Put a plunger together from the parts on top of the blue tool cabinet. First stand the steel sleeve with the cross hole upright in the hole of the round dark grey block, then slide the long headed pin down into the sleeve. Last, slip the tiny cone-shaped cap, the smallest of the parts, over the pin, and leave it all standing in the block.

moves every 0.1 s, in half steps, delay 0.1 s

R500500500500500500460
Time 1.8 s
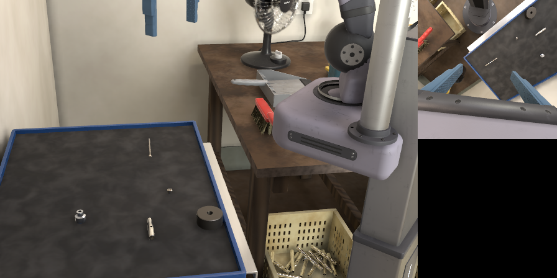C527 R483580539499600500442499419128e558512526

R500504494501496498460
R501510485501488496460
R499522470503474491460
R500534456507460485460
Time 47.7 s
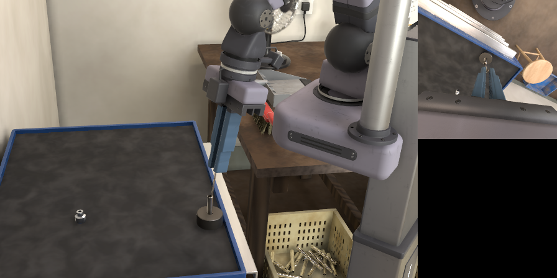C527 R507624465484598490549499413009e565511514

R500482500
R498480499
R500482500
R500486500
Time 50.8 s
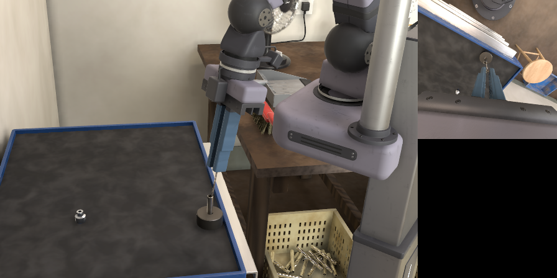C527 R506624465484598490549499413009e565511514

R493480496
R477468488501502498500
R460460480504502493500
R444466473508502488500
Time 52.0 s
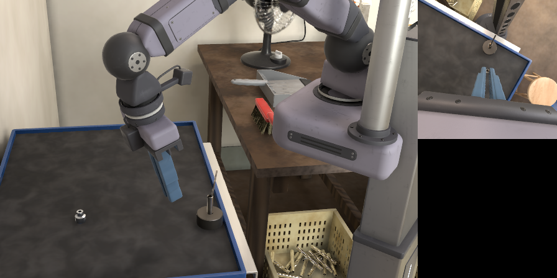C527 R487635456526595516549501413009e526542487

R500564500506498487500
R502542501502500494500
R502524501
R500512500
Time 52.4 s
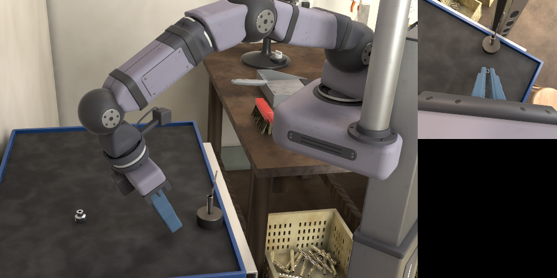C527 R487649456537590521550500413009e519559482

hold
hold
hold
hold
R498502499
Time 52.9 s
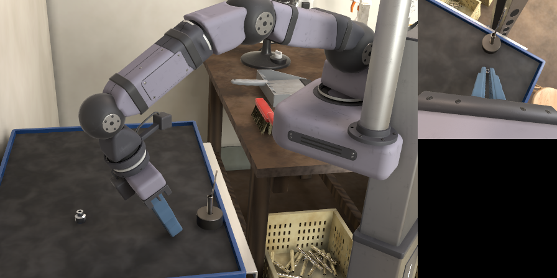C527 R488651456537590521550499413009e519559482

R498506499
R500508500
R500506500
R500506500
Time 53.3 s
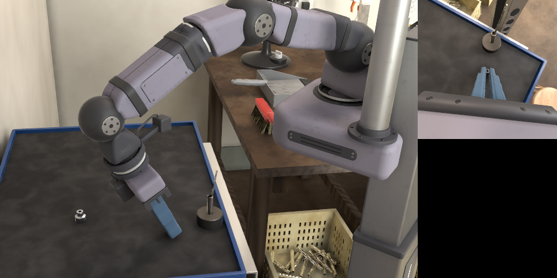C527 R487653456537590521550499413009e518560482

R500506500
R500500500
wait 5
R500500500500500500521
hold
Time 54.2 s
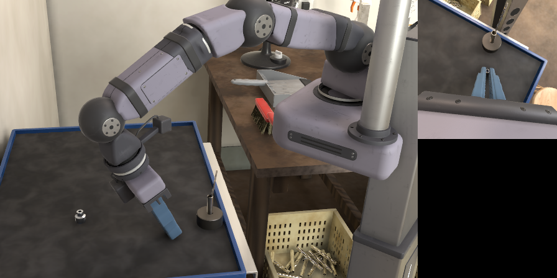C527 R487653456537590521550499413009e518560482

hold
hold
hold
R500496500499500504500
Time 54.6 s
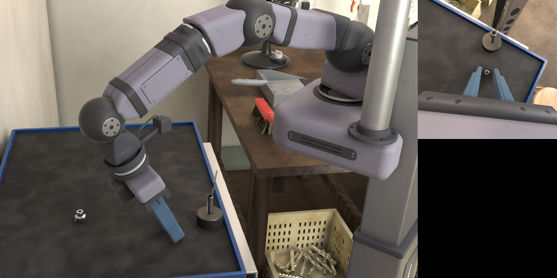C527 R487653456537590521550499413030e518560482

R496490499497500508500
R495480496492500516500
R493474496485500525500
R495472496482500534500
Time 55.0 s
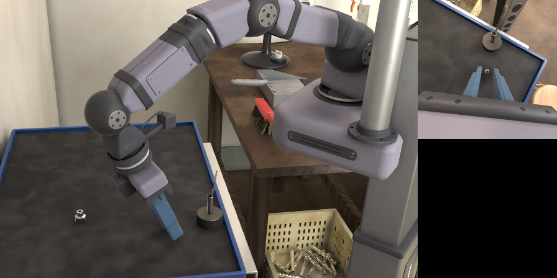C527 R487651455531593518550500413030e521554483

R498474499478500541500
R500478500475498542500
R503480503476498540500
R506484502478498535500
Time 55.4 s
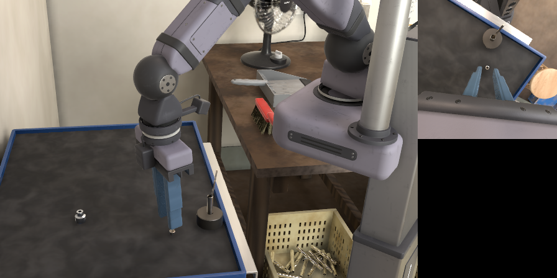C527 R486646455507600504549501413030e534531491

R506490500483500524500
R503494499489500513500
hold
R500500500
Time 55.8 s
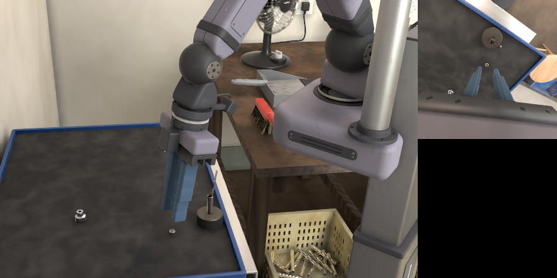C527 R487643455483598489550499413030e543522497

hold
hold
R500502500
R497504501
R496504501
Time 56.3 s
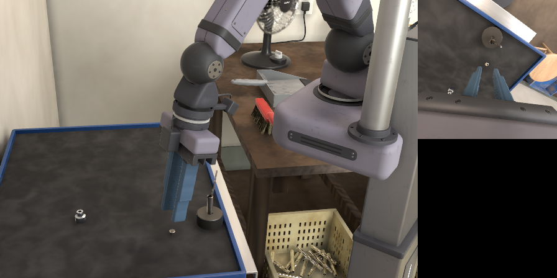C527 R487643455483598489550499414030e543522498

R494506500
R496508499
R498510499
R500510500
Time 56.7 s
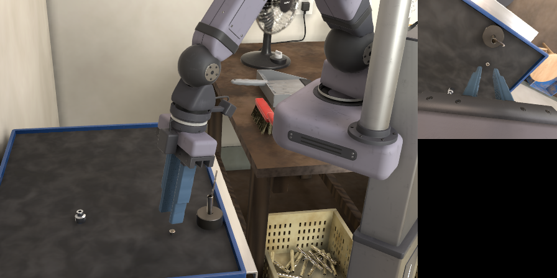C527 R486644455483598489550499414030e542523497

R500510500
R502510501
R500510500
R500510500
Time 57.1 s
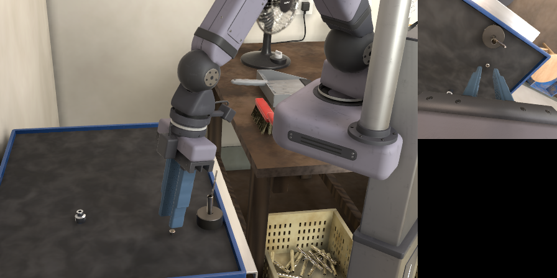C527 R486646455483598489550499413030e541524496

R500512500
R502512501
R500510500
R500510500
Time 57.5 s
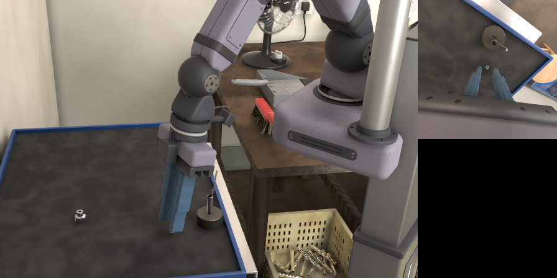C527 R486649455483598489550499413030e540525495

R500510500
R500510500
R500510500
R500512500
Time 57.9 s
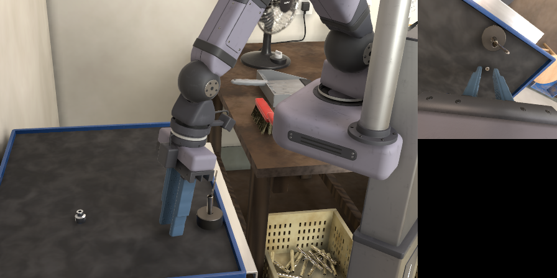C527 R486651455483598489550499414030e539526495

R500512500
R500510500
R500508500
R500508500
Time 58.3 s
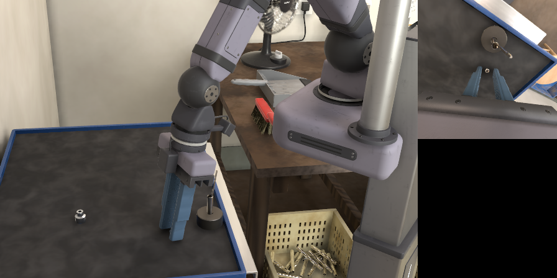C527 R486653455483598489550499414030e538527494

R500508500
R500500500
hold
hold
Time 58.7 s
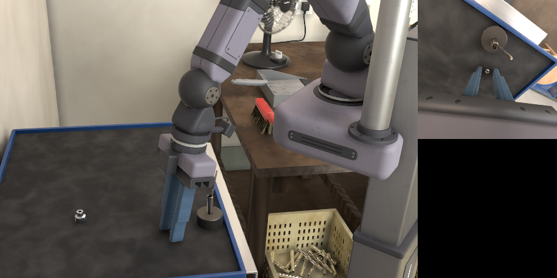C527 R486654455483598489550499414030e538527493

hold
hold
hold
R500498500
R499496502
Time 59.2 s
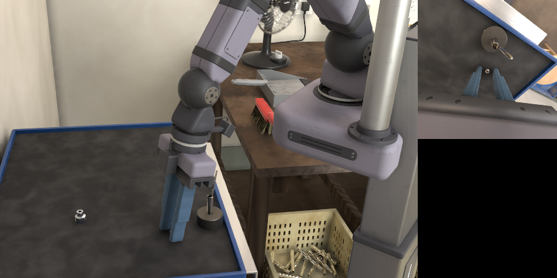C527 R486654455483598489550499413030e538527494

R499496502
hold
hold
R500500500500500500470
hold
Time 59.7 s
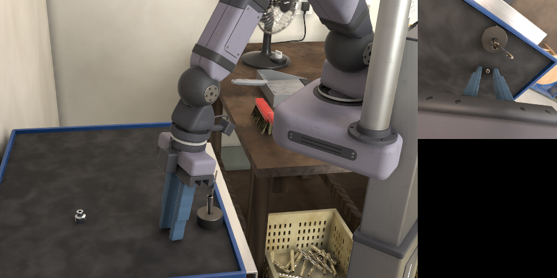C527 R486653455483598489550499413030e538527494

hold
hold
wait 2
R500492500
R500480500
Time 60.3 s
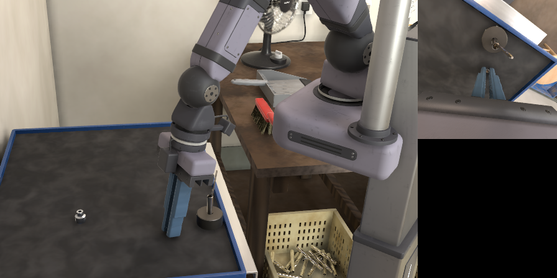C527 R486653455483598489550499413009e538527494

R502460501
R504440501
R509418503
R516404508
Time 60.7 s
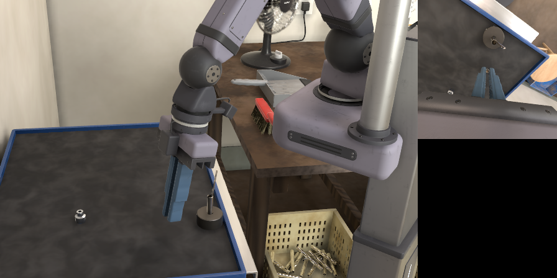C527 R486642456483598489550499414009e542523497

R531404515
R546414520
R559434526
R565456532503500499500
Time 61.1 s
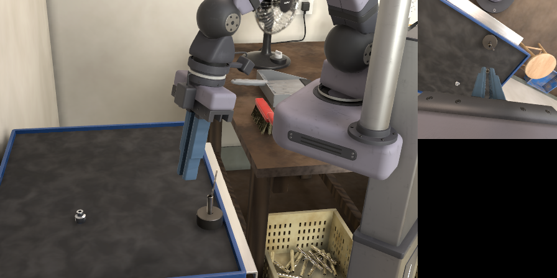C527 R493624459483598488550499414009e555514507

R557480530
R545496522
R525504513
R511508506
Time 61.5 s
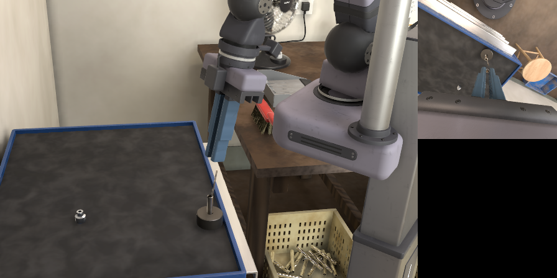C527 R506618465483598489550499414009e567510515

R504508501
hold
hold
hold
R498502499
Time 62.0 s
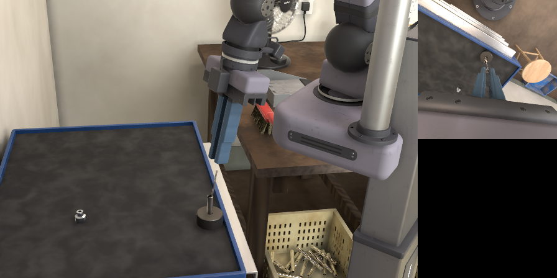C527 R507620465483598490550499414009e567510516

R499506497
R497508497
R497508497
R499506497
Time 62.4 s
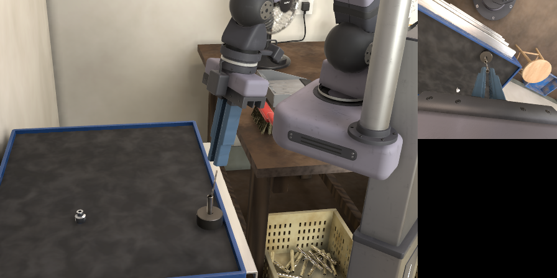C527 R506621465483598490550499414009e566511515

R501508498
R500508500
R500506500
R500504500
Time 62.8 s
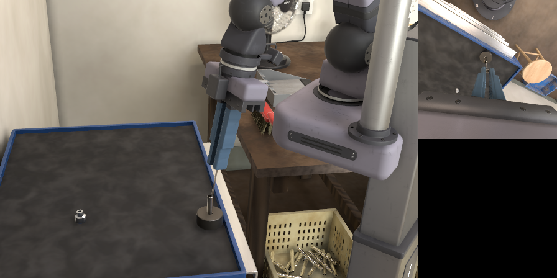C527 R506622465483598490550499414009e566511514

hold
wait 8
R500502500
hold
hold
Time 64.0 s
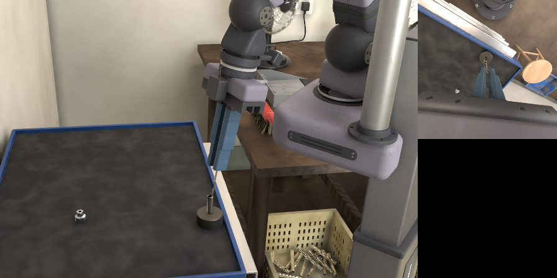C527 R506623465483598490550499414009e565511514

hold
hold
R500502500
hold
R500500500
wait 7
R500498500
hold
R498498499
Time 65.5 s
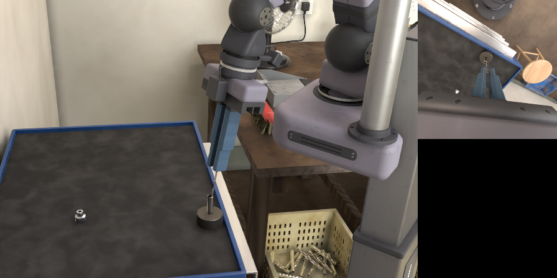C527 R506623465483598490550499414009e565511514

hold
hold
R500502500
hold
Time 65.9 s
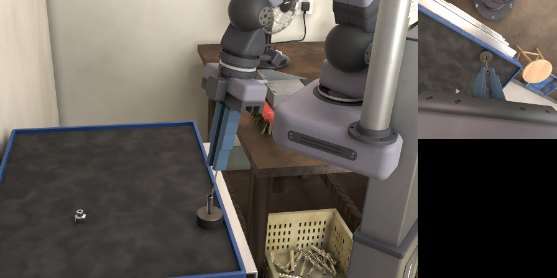C527 R506623464483598490550499414009e565511514

R500502500
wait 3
R500502500
hold
hold
R500500500
hold
hold
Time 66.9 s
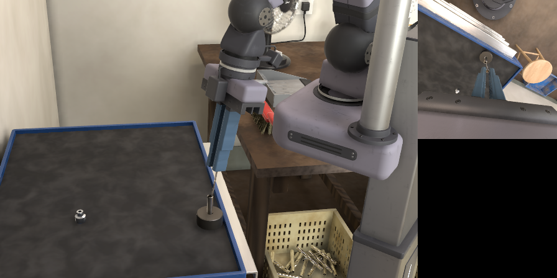C527 R506623464483598490550499414009e565511514

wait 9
R502500501
hold
hold
R500502500
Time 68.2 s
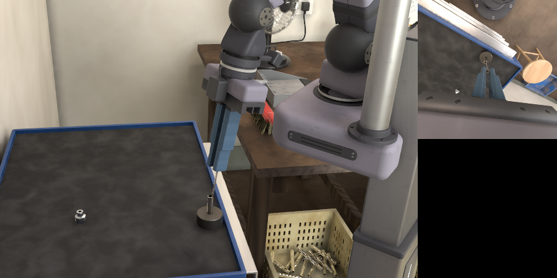C527 R506623464483598489550499414009e565511514

hold
hold
R500500500
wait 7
R499498502
hold
R500500500
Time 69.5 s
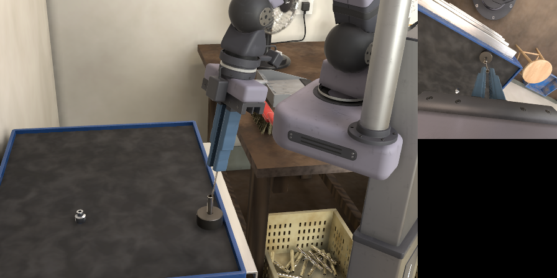C527 R506623465483598490550499414009e565511514

hold
hold
hold
R500502500
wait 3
R500502500
hold
hold
R500500500
hold
hold
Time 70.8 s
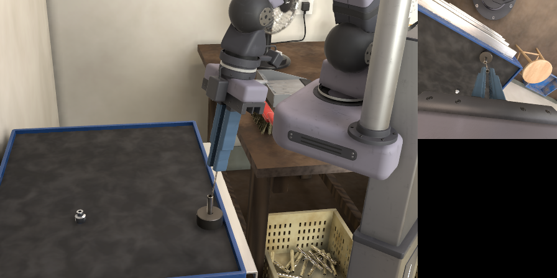C527 R506623465483598490550499414009e565511514

hold
hold
hold
R500500500
hold
R500498500
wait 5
R500502500
hold
R500502500
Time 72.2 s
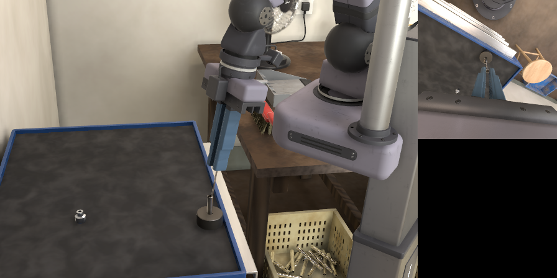C527 R506623465483598490550499414009e565511514

hold
R500502500
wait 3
R500504500
hold
R500500500
hold
hold
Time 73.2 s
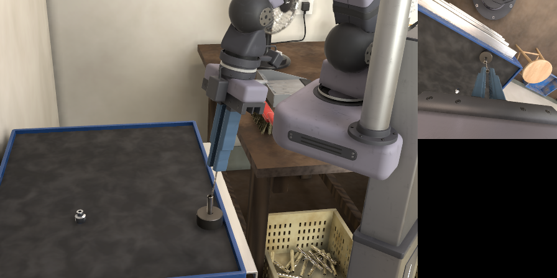C527 R506623464483598490550499414009e565511514

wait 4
R502500501
R502498501
hold
hold
R500500500
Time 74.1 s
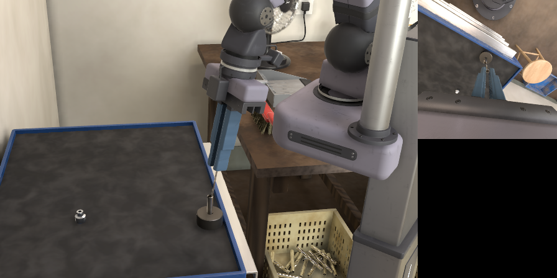C527 R507623465483598490550499414009e565511514

hold
hold
R500502500
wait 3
R499502502
hold
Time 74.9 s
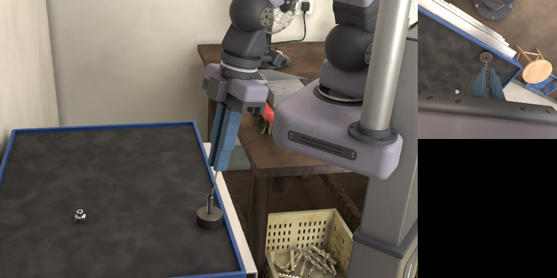C527 R507623465483598490550499414009e565511514

R500502500
hold
R500504500
hold
R500500500
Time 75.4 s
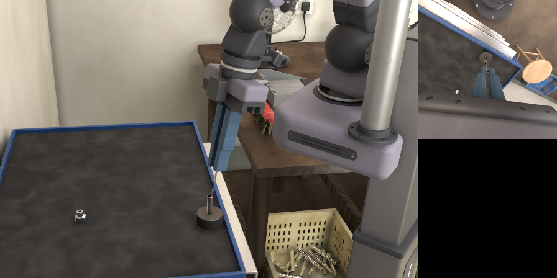C527 R507623465483598489550499414009e565511514

R500500500
hold
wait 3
R500498500
hold
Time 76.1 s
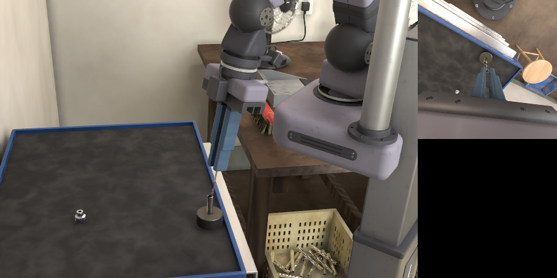C527 R507623465483598490550499414009e565511514

hold
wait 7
R500502500
hold
hold
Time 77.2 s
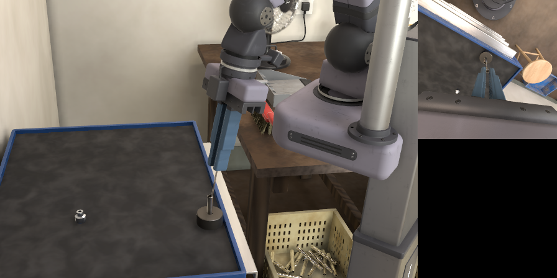C527 R507623465483598490550499414009e565511514

hold
R500498500
hold
R498498499
R498498499
hold
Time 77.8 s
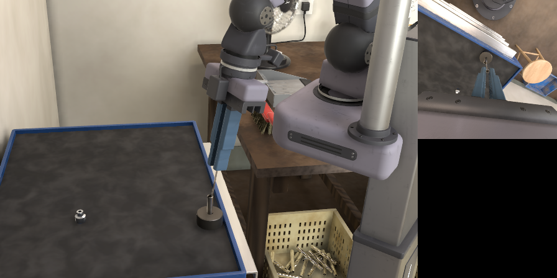C527 R506623465483598490550499414009e565511514

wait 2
R500502500
hold
R502502501
R502502501
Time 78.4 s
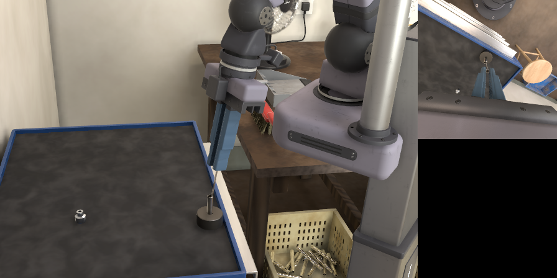C527 R506623465483598490550499414009e565511514

R500502500
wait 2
R500502500
hold
R500504500
hold
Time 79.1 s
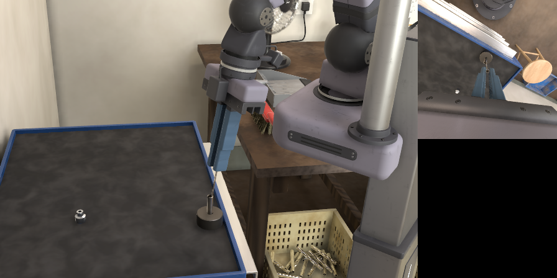C527 R506623465483598489550499414009e565511514

R500500500
hold
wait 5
R500498500
R500496500
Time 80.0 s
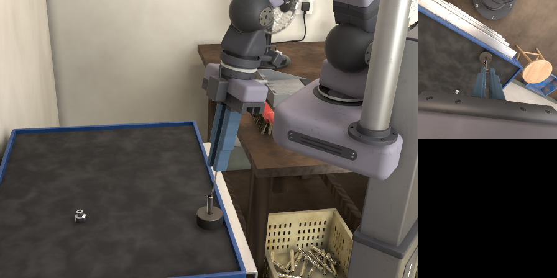C527 R506623465483598490550499414009e565511514

hold
R499498502
hold
R500500500
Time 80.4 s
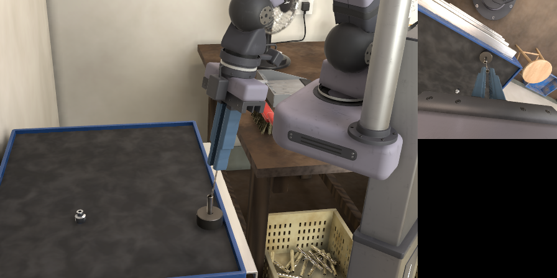C527 R506623465483598490550499414009e566511514

R500502500
hold
R500502500
R500502500
R500504500
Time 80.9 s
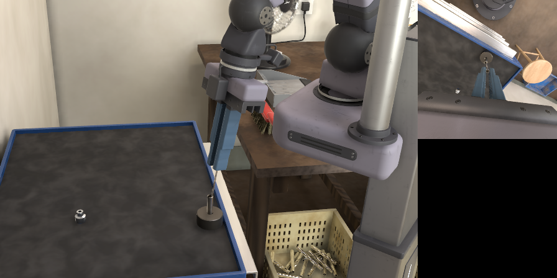C527 R506623465483598490550499414009e565511514

hold
R500502500
R500504500
hold
R500500500
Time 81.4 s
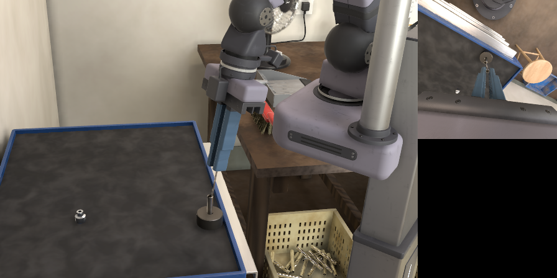C527 R506623465483598489550499414009e565511514

hold
hold
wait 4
R500498500
R500496500
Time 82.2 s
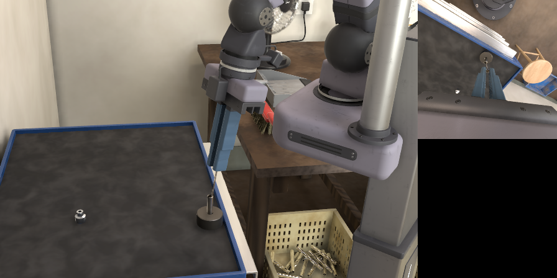C527 R506623465483598490550499414009e565511514

hold
R499496497
R499498497
R500502500
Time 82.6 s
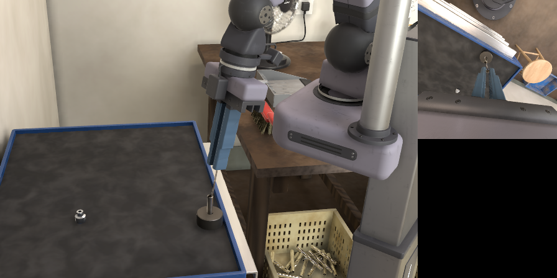C527 R506622465483598490550499414009e565511514

hold
R500506500
R500506500
R500506500
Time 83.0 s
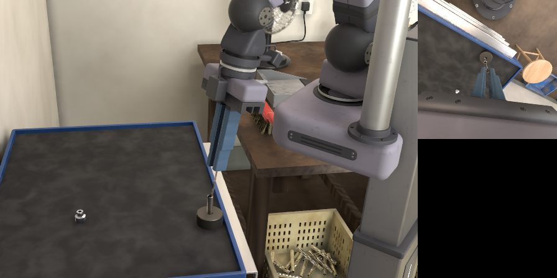C527 R506623465483598489550499414009e565511514

R502506501
R500500500
hold
hold
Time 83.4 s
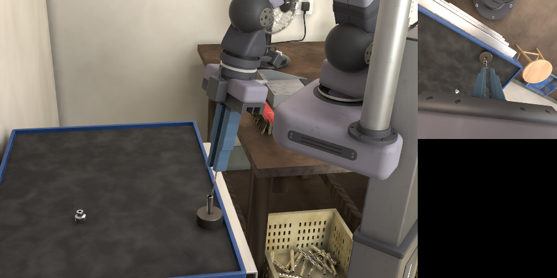C527 R506623465483598489550499414009e565511514

hold
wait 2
R502498501
R501496503
R501496503
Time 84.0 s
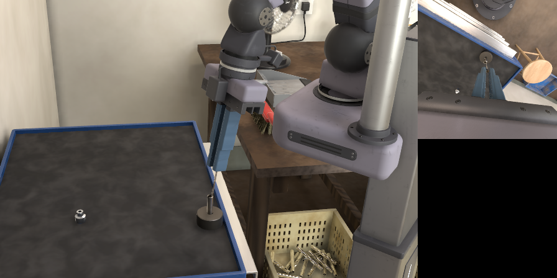C527 R506623465483598490550499414009e565511514

R504498501
hold
R500502500
hold
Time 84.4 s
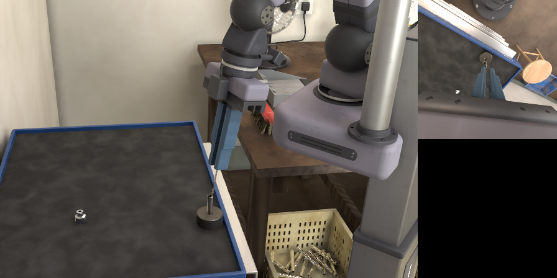C527 R507623465483598490550499414009e566511514

R500500500
hold
hold
hold
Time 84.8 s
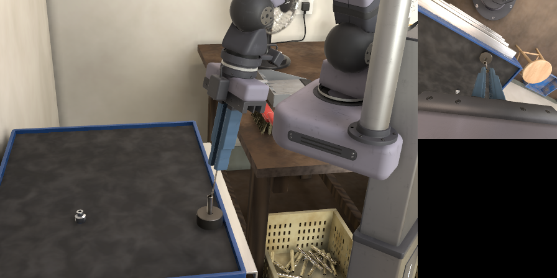C527 R507623465483598490550499414009e566511514

hold
hold
hold
hold
R498502499
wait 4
R500502500
hold
